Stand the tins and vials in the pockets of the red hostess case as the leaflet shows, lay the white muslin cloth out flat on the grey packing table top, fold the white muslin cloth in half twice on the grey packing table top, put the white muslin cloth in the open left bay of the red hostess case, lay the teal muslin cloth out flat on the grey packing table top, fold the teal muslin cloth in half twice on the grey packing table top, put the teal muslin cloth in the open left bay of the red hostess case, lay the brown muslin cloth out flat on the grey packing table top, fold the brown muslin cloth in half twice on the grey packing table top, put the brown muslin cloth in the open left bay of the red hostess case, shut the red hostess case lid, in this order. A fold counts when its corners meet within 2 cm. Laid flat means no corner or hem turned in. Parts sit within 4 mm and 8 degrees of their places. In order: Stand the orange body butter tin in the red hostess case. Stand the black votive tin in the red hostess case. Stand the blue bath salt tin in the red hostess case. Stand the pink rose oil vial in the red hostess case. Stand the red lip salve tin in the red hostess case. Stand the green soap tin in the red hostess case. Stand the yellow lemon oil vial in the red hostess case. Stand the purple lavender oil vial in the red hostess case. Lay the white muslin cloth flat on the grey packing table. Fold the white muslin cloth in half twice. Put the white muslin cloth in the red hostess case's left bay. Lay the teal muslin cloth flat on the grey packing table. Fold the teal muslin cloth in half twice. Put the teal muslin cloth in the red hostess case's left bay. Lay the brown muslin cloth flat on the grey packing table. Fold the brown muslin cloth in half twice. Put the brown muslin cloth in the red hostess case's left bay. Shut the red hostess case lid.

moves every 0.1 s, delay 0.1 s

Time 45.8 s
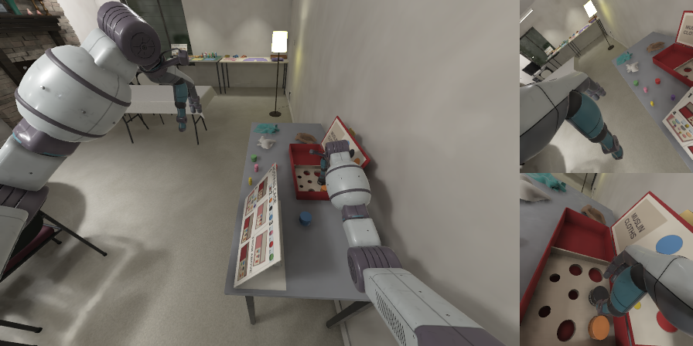C541 R595661436500600500541500591056t521520653i530596655m505596654e586631300 L448563396500600500495500400119t521513652i530370654m506370654e371571310 E503541

R498497496500499500500t500499500i500501500m500501500
R495494491t500495500i500505500m500505500
R491489484500498500500t500492500i500508500m500508500
R487487479500497500500t500490500i500510500m500510500
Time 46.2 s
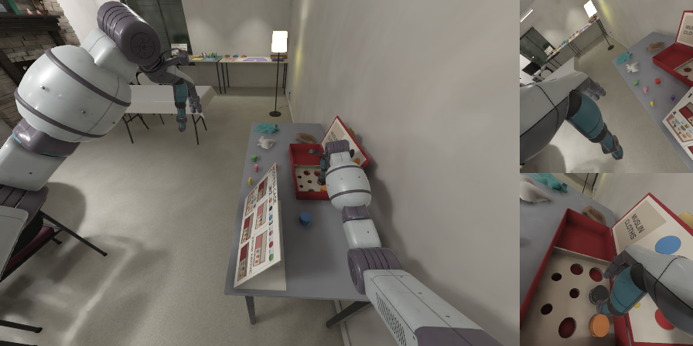C541 R594660434500600500540500592058t521519653i530597655m505597654e586633299 L448563396500600500495500400119t521513652i530370654m506370654e370571310 E503541

R484490473499497500500t500490500i500510500m500510500
R481493469499496500500
R480497466499496500500
R480500465499496500500e503517474
